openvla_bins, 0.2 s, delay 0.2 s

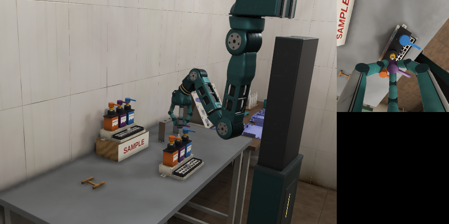R 53 53 1574, -6 96 28, 86 19 -48, 24, tips 0 -20 152, 18 10 152, -17 10 153. Base. Camera 702, 6 -96 -28

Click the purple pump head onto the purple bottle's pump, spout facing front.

126 147 134 128 128 128 16 128 128 128 128 128 128 128 128 128 128 128 128
